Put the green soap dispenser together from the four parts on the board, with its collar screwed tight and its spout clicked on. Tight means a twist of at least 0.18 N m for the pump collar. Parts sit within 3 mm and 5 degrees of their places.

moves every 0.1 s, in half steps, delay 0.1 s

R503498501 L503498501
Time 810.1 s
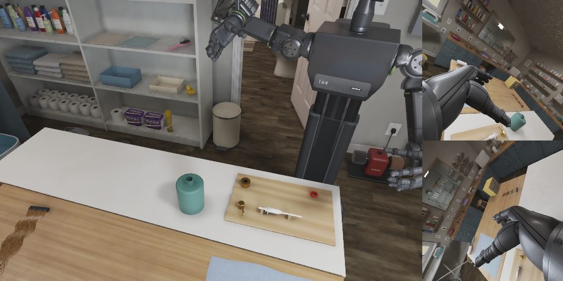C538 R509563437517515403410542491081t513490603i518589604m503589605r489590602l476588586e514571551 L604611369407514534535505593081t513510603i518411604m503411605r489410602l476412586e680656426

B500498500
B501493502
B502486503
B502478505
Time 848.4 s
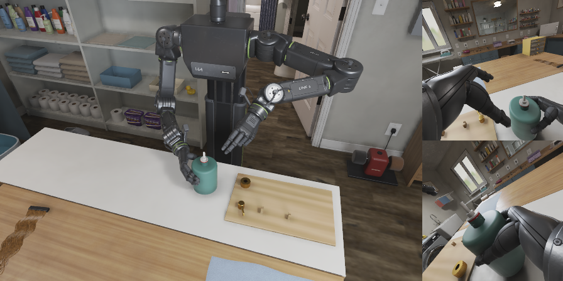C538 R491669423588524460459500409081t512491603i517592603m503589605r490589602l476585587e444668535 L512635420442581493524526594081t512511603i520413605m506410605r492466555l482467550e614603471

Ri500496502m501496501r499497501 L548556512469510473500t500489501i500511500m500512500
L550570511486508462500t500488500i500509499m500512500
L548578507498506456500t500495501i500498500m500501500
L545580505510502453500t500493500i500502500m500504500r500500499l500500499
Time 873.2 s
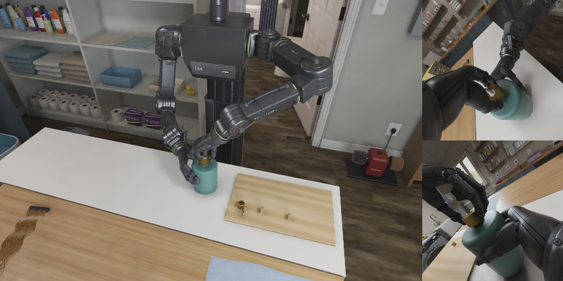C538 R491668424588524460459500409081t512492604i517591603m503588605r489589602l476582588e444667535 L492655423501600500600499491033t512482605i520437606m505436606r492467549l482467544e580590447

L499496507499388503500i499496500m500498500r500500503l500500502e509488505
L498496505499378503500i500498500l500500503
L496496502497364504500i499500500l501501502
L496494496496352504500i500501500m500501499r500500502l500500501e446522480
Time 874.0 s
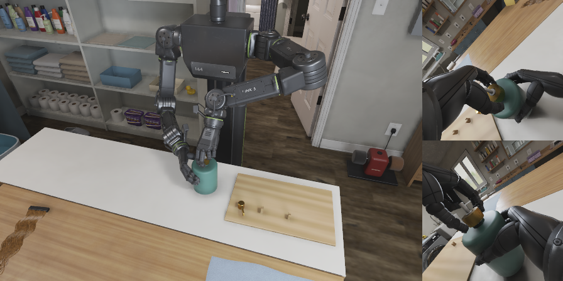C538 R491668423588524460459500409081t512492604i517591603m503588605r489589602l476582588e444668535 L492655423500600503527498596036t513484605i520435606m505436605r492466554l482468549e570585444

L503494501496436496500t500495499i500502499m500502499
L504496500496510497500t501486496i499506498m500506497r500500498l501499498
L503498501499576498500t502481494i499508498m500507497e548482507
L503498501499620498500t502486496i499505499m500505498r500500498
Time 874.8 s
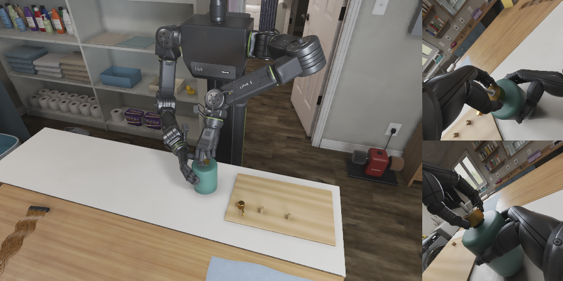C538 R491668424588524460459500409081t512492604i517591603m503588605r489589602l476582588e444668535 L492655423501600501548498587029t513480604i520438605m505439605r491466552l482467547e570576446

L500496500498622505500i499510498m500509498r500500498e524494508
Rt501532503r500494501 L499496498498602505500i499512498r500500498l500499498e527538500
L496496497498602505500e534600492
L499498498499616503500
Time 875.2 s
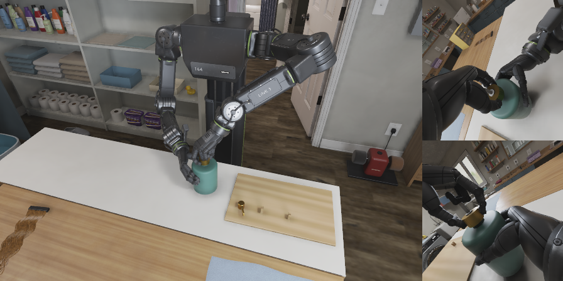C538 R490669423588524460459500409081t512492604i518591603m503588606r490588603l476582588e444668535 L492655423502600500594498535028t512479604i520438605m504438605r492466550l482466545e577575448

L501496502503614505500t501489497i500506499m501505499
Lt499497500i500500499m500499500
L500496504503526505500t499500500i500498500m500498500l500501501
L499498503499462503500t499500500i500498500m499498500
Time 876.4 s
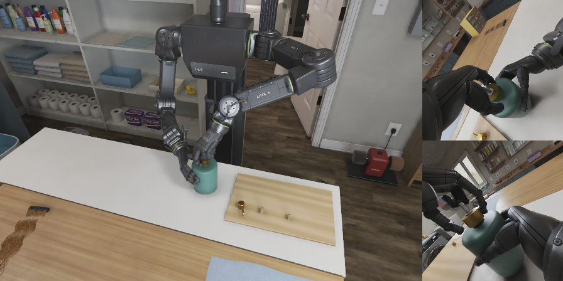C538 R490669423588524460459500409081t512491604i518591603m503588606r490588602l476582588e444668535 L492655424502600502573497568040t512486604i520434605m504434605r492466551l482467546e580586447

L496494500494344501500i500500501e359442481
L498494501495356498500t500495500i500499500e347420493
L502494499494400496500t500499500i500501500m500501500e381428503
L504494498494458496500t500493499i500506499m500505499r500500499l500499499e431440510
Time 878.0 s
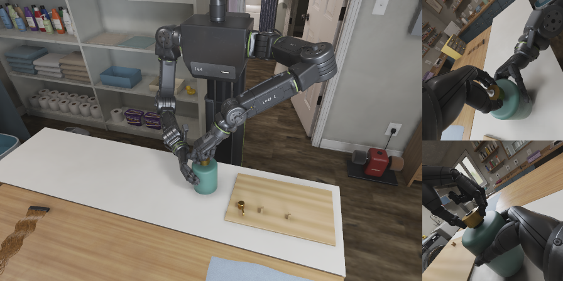C538 R490668423588524460459500409081t512491604i517592603m503588606r490588603l476582588e444668535 L492655423503600500598497517028t514480604i520439605m505438605r492467551l483467546e580583447

L499496503504570507500t499491498i499506499r500500498
Lt498491498r500499498l500499498
Li499505499
hold
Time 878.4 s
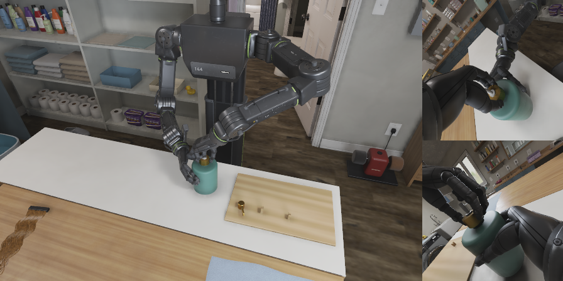C538 R490668423588524460459500409081t512491604i517592603m503588606r490588603l476582588e444668535 L492655423500600500596500472029t514481605i520439605m505439605r492467549l482466544e578593446

Lr499499499l500499499
Lt499491498i499504499m501504499
L499498503500496500500t500496500i500502500m500502500
L499496503500490500500t500501500i500499500m500499500r501501501l500501501
L501498502499464498500
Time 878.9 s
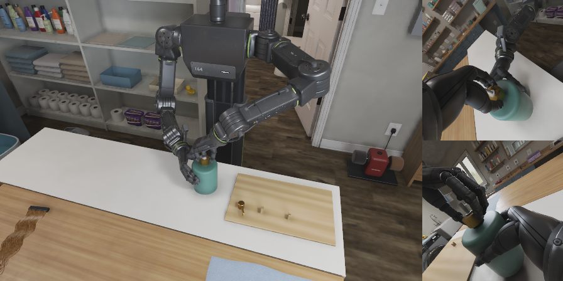C538 R490668423588524460459500409081t512491604i517592603m503588606r490588603l476582588e444668535 L492655423500600500596500471030t513481605i520439605m505438605r491465547l482465543e578593446

L500498500499428498500t500501500i500498500m500498500
L501498502499400498500t500502500i500498500m500497500
L500498504500390500500t500504500i500496500m500496500e511442508
L499496507499388503500i500496500e507476505
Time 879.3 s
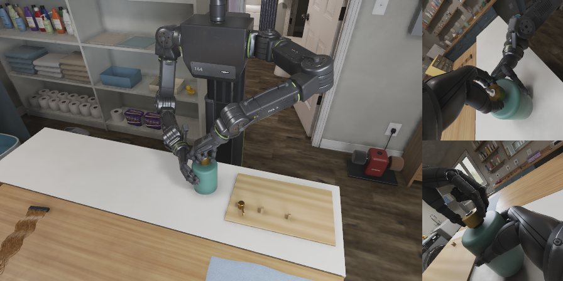C538 R490668423588524460459500409081t512491604i517592603m503588606r490588603l476582588e444667535 L492655422502600500600498501034t513483605i520437605m505436605r493467548l482466544e580588447

L498498505499382503500m500499500
L496496502497368504500t500502500i499500500r500500501l500500501
L496494497496356504500i500501500r499499504e454522483
L496494497496348504500l501501504e421506476
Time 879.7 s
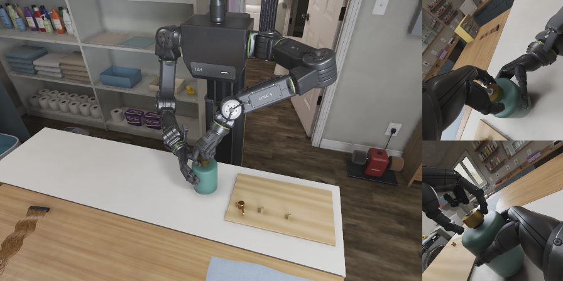C538 R490668423588524460459500409081t512491604i517592603m503588606r490588603l476582588e444668535 L492655423503600502581496559041t513487605i520433605m505434605r493467549l482466544e581586447

L496494500495344503500t500494500i500505500m501505500r499500506l501501506e381468476
L498496501496344500500t500494500i500505500e352436484
L500494500495370498500i500505500m500505500e358422497
Lt500497499i500501499m500501499e400436505
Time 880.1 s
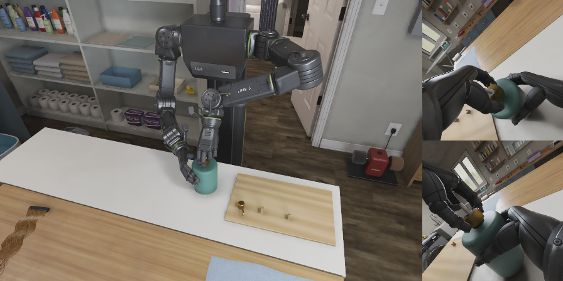C538 R490668423588524460459500409081t512491604i517592603m503588606r490588603l476582588e444668535 L492655423499600503513497599034t513483605i520437605m506437605r492466555l482467549e566584444

L503494501496488497500t500490497i499505499m499505498r500500498l500500499e456444511
L504496500496558497500t501481494i499508498m500509497l500500498
L503498501499610498500t502476492i499512497m500512496r500500497
L504498503500638500500t502476492l501500498e616516509
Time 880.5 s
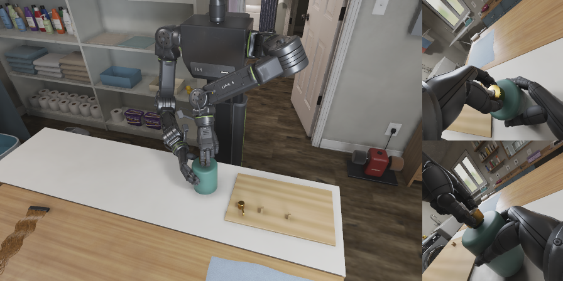C538 R490668423588524460459500409081t512491604i517592603m503588606r490588603l476582588e444668535 L491655423500600500489499599029t513481604i520439605m505438605r491466554l482467549e556574445

Ri500486504m501488500 L504498503500650500500t501477493i499510498r500500498l501500498e622528513
L504498503500656500500t501479493i499509498m499509497r500500498e605532515
L504498503499648503500t501482495i499508499m499509498r500500498l500500498
L503498501497630504500t500485496i499507499m500508498r500500498l500500498e538502510
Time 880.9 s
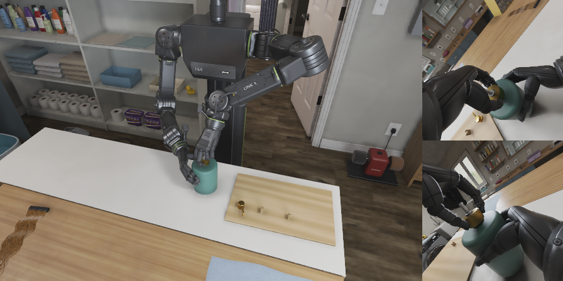C538 R490668423588524460459500409081t512491604i517591603m504588606r490588603l476582588e444668535 L492655423502600502561497580028t514479604i520440605m505438605r492467552l483467547e573576446

L501496497498612505500t500488497r500500498e530532503
L498498496498606505500t500490497i499507498m501507498r500500498l500500498e530580497
L499498498500616504500t500490498i499506499r500499498l500499498
L500498500501618506500t499493498i499504499m500504499l500500499
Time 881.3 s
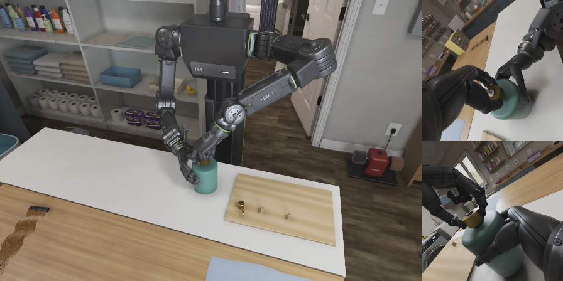C538 R490668424588524460459500409081t512491604i517591603m504588606r490589603l476582588e444668535 L492655423503600500597497526028t514480604i520439605m505438605r492467549l482467545e579580447

L501496502504588507500t499497500i500501500m500501500r500500501l500500501
L499496503503538505500t499500500i500499500m500499500
L501498502502474504500t499501500i500498500m500498500
L500498500500422500500t499501500i500498500m500497500e515446508
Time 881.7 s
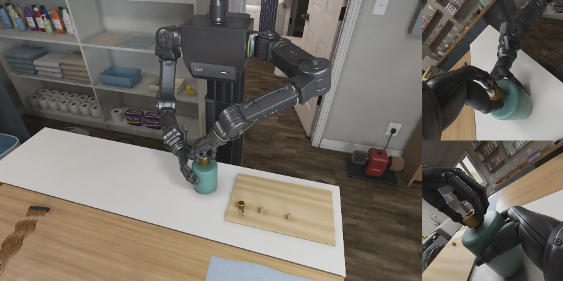C538 R490668423588524460459500409081t512491604i517591603m504588606r490589602l476582588e444668535 L492655423501600500597499477031t514481604i520439605m505438605r492466549l482467545e578592446

L501498502500396500500t499501500i500497500m500497500e512426510
L498496505499390503500t500503500i500496500m500496500e508450507
Rm500487501r500493502 L499496507499388503500m500499500e504490503
L498496505499378503500t500504500i500499500r500500502l500500501
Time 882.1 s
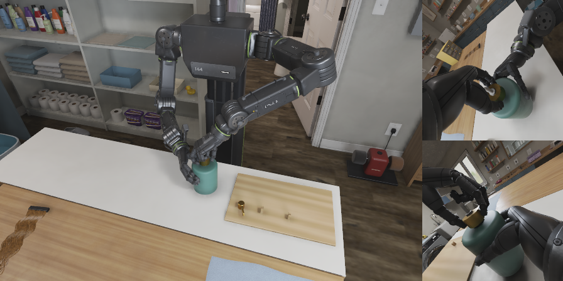C538 R490668424588524460459500409081t512492604i517591603m504588606r490589602l476582588e444668535 L492655422503600500598498522036t513483604i520435605m505434605r492467550l482467545e580584447

L497496499497362504500l501501502
L496496497496350504500e441518480
L495494498495344503500t499498500i499502500m500501500r500500504l500500504e401490475
L496494500495344503500t499495500i499505500m500504500e365450480
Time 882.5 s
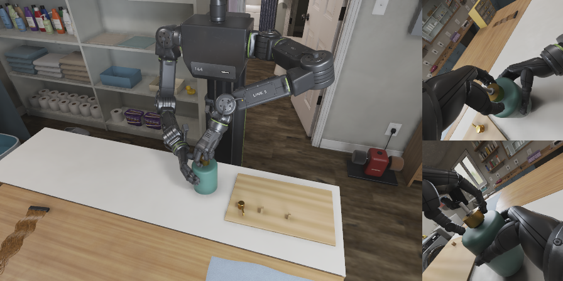C538 R490668424588524460459500409081t512492604i517591603m504588606r490589603l476582588e444668535 L492655423502600502562497579040t513486604i520434605m505434605r492467552l482468547e578587446

L497494499496350500500e342424491
L500496500495390498500t500496500i500504500m500504500e371426501
L504494498496444496500t500499500i500501500m500501500e419440509
L504496500496518497500t501489498i499505499m500505499r500499499l500500499e487456511
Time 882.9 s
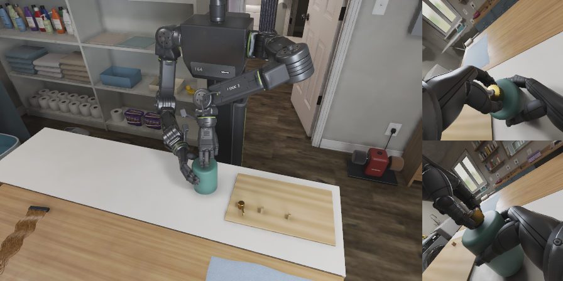C538 R490668423588524460459500409081t512491604i517591603m504588606r490589603l476582588e444668535 L491655423499600502489498599032t512482604i520438605m505437605r492467555l482467550e558578444

L504498500499580498500t502478493i499510498m499509497r500500498l501500498
L504498503500624500500t502476493i499511498m499510497r500500497e602506508
L504498503500644500500t502475492l501500498e625526510
L505498502500650500500t501477492m500509497r500500498l500500498e618532513
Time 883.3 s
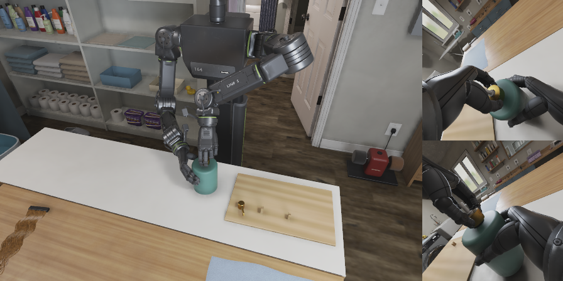C538 R490668424588524460459500409081t512492604i517591603m504588606r489589603l476582588e444668535 L491655423500600501512499599028t513480604i520440605m505439604r492466553l482467548e561573445

L505500502498650501500t501481494i499509498m500507498r500500498l500500498e595524516
L503498501499638503500t500484495i499508498m501507498r500500498l500500498e555506513
L502498499497622504500t500487496m501507498r500500498e535514507
L498498496498608505500t500489497r500500498l500499498e527546500
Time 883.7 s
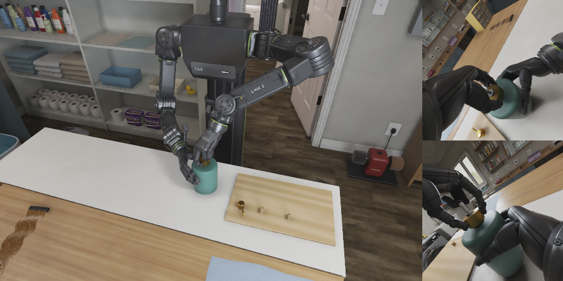C538 R490668423588524460459500409081t512492604i517591603m504588606r489589603l476582588e444668535 L492655423503600502579497561028t513479604i520438605m505437604r492467551l482467546e576577447

L498498496498608505500i500508498r500499498e524590495
L501498497500620504500t501486496
L500496500503612505500t500491498i499504499m500503499
Lt499499500i499500500m500499500r500501501l500501501
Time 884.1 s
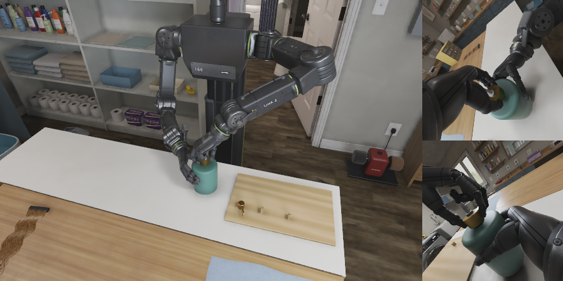C538 R490668424588524460459500409081t512492604i517591603m504588606r489589603l476582588e444668535 L492655423503600499600497506029t513480604i520439605m506439604r492466548l482466544e579586447

L499496503503518505500t499500500i499499500m500499500
L499498503499456503500t499501500i500498500m500498500
L501498502498410501500t499501499i500497500m500497500e516434510
L500498504500392500500t499502499i500497500m500497500e509428509
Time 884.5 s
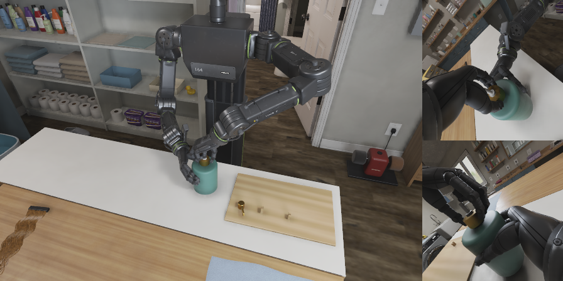C538 R490668423588524460459500409081t512492604i517591603m504588606r489589603l476582588e444668535 L492655423501600500599499483033t513482604i520437605m506437604r492467549l482467545e579592446

L499498507501388502500i500497500m500497500e510462506
L499498507502384504500t500502500m500499500e503506501
L497496504498372505500t500503501i500500501m500501501r500500503l500500502
L496494497496362504500t500503501m500501501l500500503
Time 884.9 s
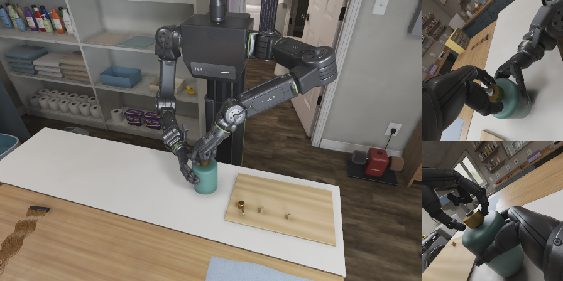C538 R490668424588524460459500409081t512492604i517591603m504588606r489589603l476582588e444668535 L492656423503600501592497540038t512484603i520434605m506434604r492467549l482467545e581585447

L496492496495356503500e431518478
L496494497495354503500m499501500r500500502e399484476
L497496499496352502500i500501500r500499503l501500503e368446481
L500498500496354500500t500495500i500506500m500505500e344422492
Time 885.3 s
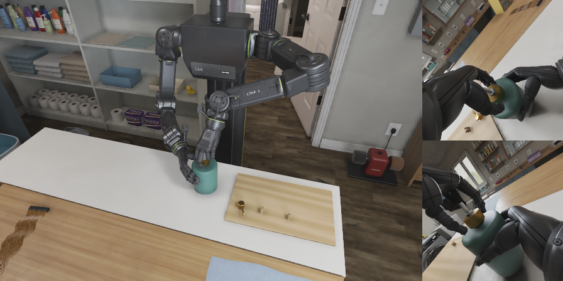C538 R490668423588524460459500409081t512492604i517591603m504588606r489589603l476582588e444668535 L492655423501600502540498591040t512487604i520435606m506434605r492467553l482467548e574588445

L502496499496354497500m500505500l500500502e326404510
L502494499496384496500t500495500m500505500e354412521
Lt500499500m500501500e400434523
L503494501496492497500t501492498i499506498m500504498r499500499l500500499e456446519
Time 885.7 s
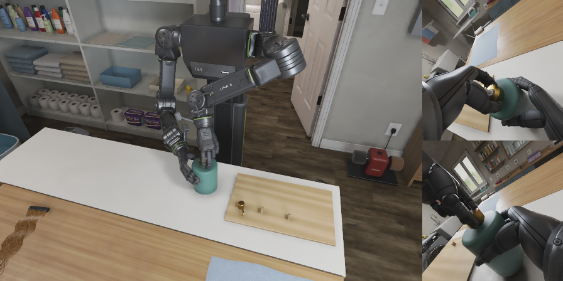C538 R490668423588524460459500409081t512491604i517591603m504588606r489588603l476582588e444668535 L491656423499600501467498594032t512483604i520438606m505438606r492466555l482467550e551575445

L504496503499552498500t502482495i499510497m500509496r499500497l501500498
L504498503499594498500t502481495i499511497m500510497
L504498503502616499500t501480494l501500498e602510494
L502496504500626500500t501479494i499511497r500500498l501500498e633546490
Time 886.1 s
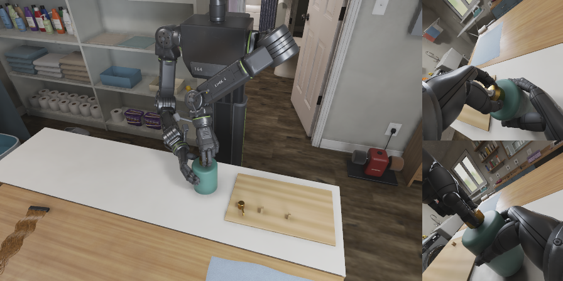C538 R490668423588524460459500409081t512492604i517591603m504588606r489589603l476582588e444668535 L491655423500600500477500597029t513481604i520440605m505440604r491466553l482467549e548568447

L504496503500628500500t500480494r500500498e638560494
L504496503498604501500t500483496i499510498r500500498l500500498
L503496501496568502500t500485496i499508498m499507497r500500498l500500498
Lt500487497m499506498r500500498
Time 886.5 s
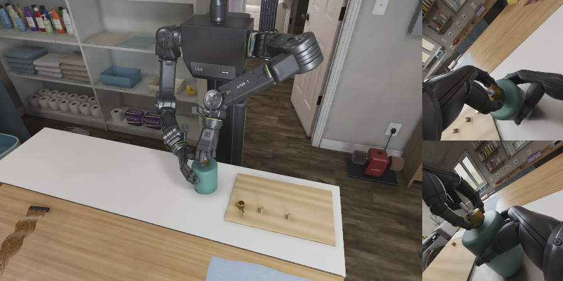C538 R490668423588524460459500409081t512492604i517591603m504588606r489589603l476582588e444668535 L492655423501600501541499591028t513481604i520440605m506439605r491466551l483467546e567574446

Lt499490498i499507499m500505499r500499498l500499498
Li499506499m500504499r500499498
Lt499490498
Lt498491498i499505499r500499499l500499499
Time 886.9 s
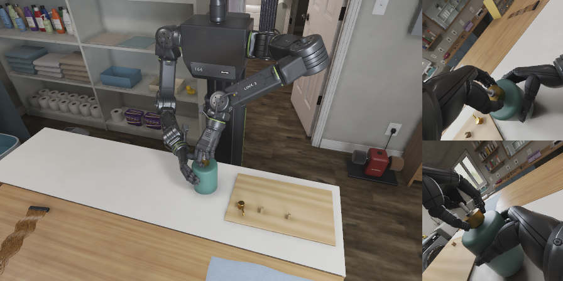C538 R490668423588524460459500409081t512492604i517591603m504588606r489589603l476582588e444668535 L492655423500600500554500584029t513481604i520440605m505439605r492466548l482466544e571575446

Lt499483495i499510497m500508497
Lt500474491i499514496m500512496
L501496502500506500500r500499500e509508500
L501496502500516500500t500472490i498516496m500514495r500499499e518518500
L501496502500526500500
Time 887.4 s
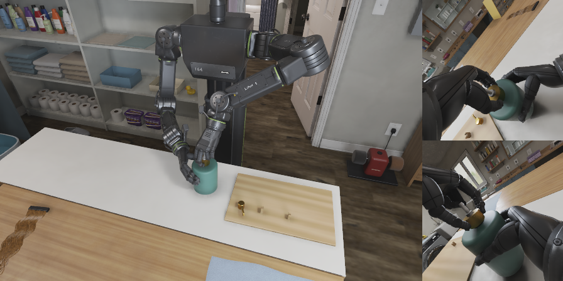C538 R490668423588524460459500409081t513492604i517591603m504588606r489589603l476582588e444668535 L492655423500600500555500584028t513480604i520441605m505440605r492464548l482465543e571575446

L503496501500534500500
L503496501500540500500e522508505
L501496502500542500500e527512505
L501496502500544500500
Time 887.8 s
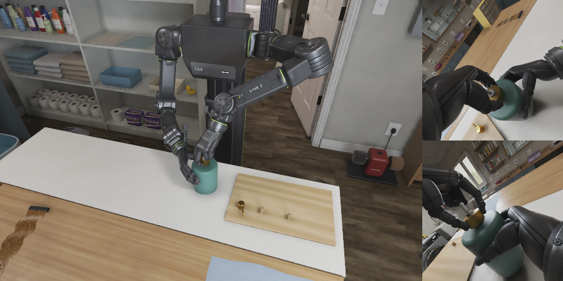C538 R491668423588524460459500409081t513492604i517591603m504588606r489588603l476582588e444668535 L492655423501600500569500573028t513480604i520441605m505440605r492464547l482465543e575577447

L501496502500544500500e520510504
Ri500488504m499487501r501494501 L501498502501544502500
L501498502501544502500e513508503
L502498504501544502500
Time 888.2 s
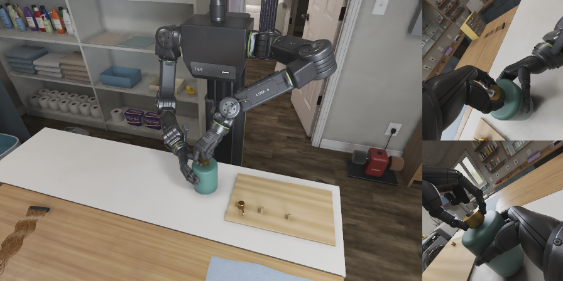C538 R491668423588524460458500409081t513491604i517592603m503588606r490588603l476582588e444668535 L492655423501600500583499555027t516481604i519440606m505441605r492464547l482465543e578579447

L501496502500544500500t496472490i499517495m500512496
L499496503498544501500e509518500
L499496503498544501500t493472490
L500496504499538503500
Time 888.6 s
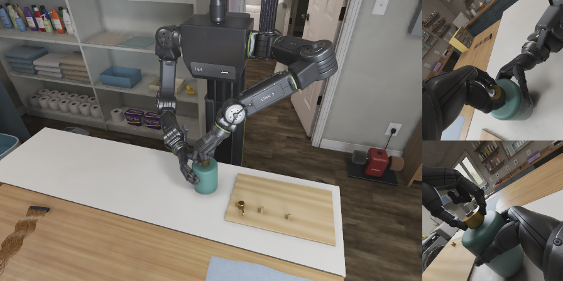C538 R490668423588524459458499409081t513491604i517592603m503588606r490588603l476582588e445668535 L492655422501600500594499535027t518480604i520440606m505442605r492464547l482465543e579579447

L500496504500530500500t491472489
L499498503500524500500
L499498503500520500500t489473489i498516495m501513495
L499498503500518500500
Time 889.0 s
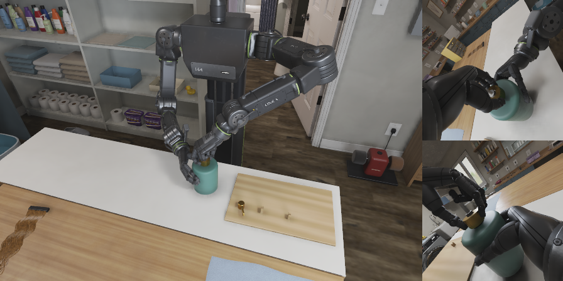C538 R491668423588524459458499409081t513491604i517592603m503588606r490588603l476582588e445668535 L492655423500600500598500520026t518480604i521441605m504441605r492464547l482465543e580583447

L499498503500518500500
Rt499534503 L500498504500516500500
L500498504500516500500
L500498504500516500500t491472489m502512495
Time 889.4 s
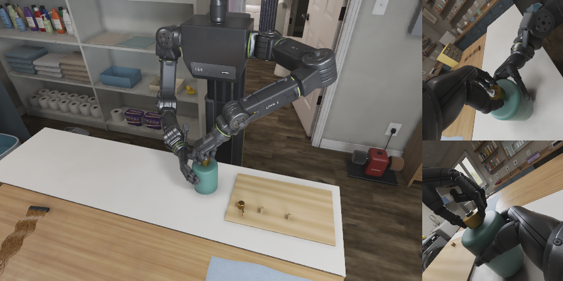C538 R491668423588524459458499409081t513491604i517592603m503588606r490588603l476582588e445668535 L492655422500600500599500512027t515480604i521441606m503442605r492464547l482465543e581585447

R499498503500500500500 L499498503500500500500
hold
hold
hold
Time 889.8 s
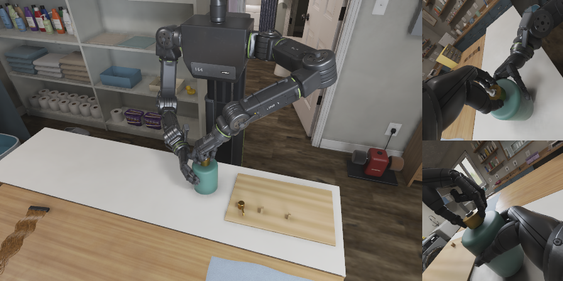C538 R491668423588524458457499410081t512491604i517592603m503588606r490588603l476582588e445668536 L492655422500600500599500512027t514480604i521441606m504441605r492464547l482465543e581586447

hold
Lt493473490i497515496m501511496
Lt495487496i499507498m501505498
Lt500501500i501500500m500501500
Li500499500m500499500
Lt500501500i500499500m500498500
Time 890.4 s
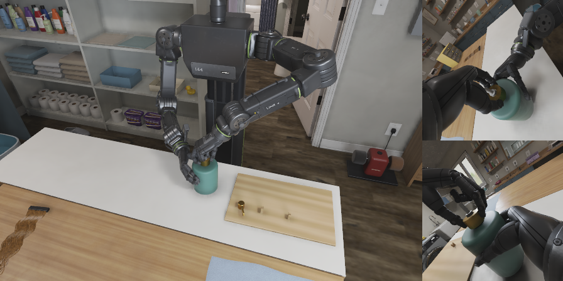C538 R491668423588524458457499410081t512491604i517592603m503588606r490588603l476582588e445668536 L492655422500600500599500512029t514481604i521440606m504441605r492464547l482465543e581586447

Lt499501500i500498500m500498500
Lt499503500i500497500m500497500
Lt499506500i499495500m501494500r500500501l500501503
Lt499504500i499497500r500502505
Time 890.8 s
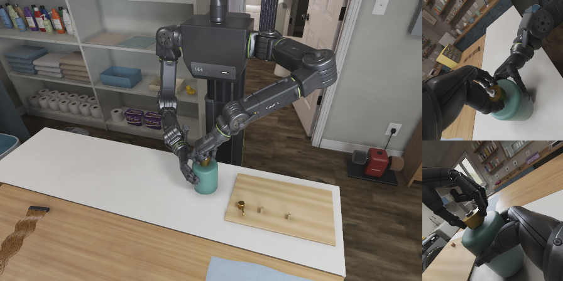C538 R491668423588524458457499410081t512491604i517592603m503588606r490588603l476582588e445668536 L492655423500600500599500511034t514484604i522437606m504438605r492464547l482465543e581586447

Ri501487504m501488500r500495501 Lm501498500r500501504l501502503
Lt499500500i499500500r500502504l501501504
Lr500502503
hold
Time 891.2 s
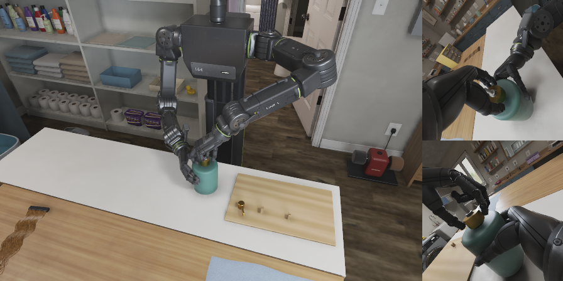C538 R491668424588524459457499410081t512491604i517591603m503588606r490588603l476582588e445668536 L492655422500600500599500511041t513488604i520434606m505434605r492466551l482467547e581586447

Lr500500502l500500501
Ll500500501
hold
Lr500500501
Li500499500
L499484503t500501500i500498500m500498500r500500501
L499462503
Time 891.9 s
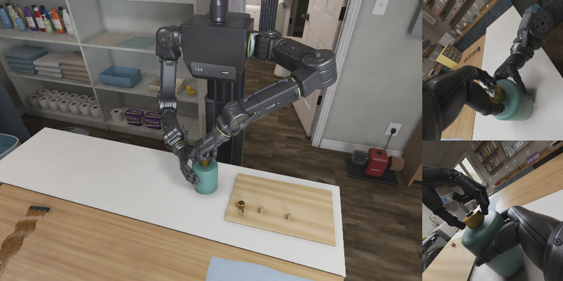C538 R491668424588524459458499409081t512491604i517592603m504588606r490588603l476582588e445668536 L492655423500600500599500511041t513488604i520434606m505434605r492467555l482467550e581586447

L505440497503500505500
L515428490505500515500t500501500
L528440480512500528500
L539466472517498539500
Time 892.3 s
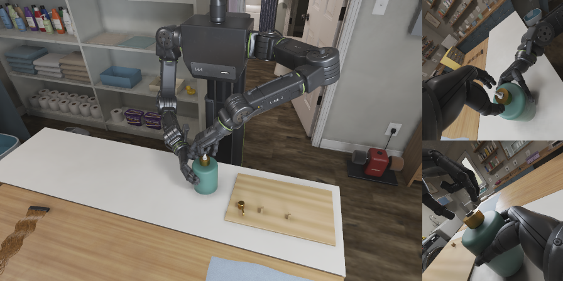C538 R491668424588524459458499409081t512491604i517592603m504588606r490588603l476582588e445668536 L493647422496600502599504511044t512488604i520433606m505432605r492467555l482467550e583585448

L547490464519498544500
L552504461519498548500
L557512454519496548500
L567520447519494548500t500499500i500501500m500501500
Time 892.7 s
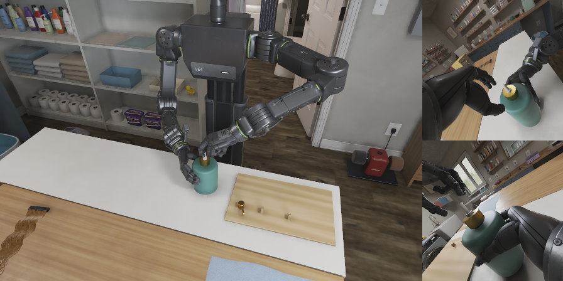C538 R491668424588524459458499409081t512491604i517592603m504588606r490588603l476582588e445668536 L499644416473596512596525513044t512489604i520433606m505432605r492467555l482467550e593594452

L576534438513490531500t500498500
L584548430505486506500t501491499i500505499m500505499r500499499l500500499
L580558431496482482500t500498500i500502500m500503500r500499500l501500500
L569560441489482465500t500493499i500504499m500504499
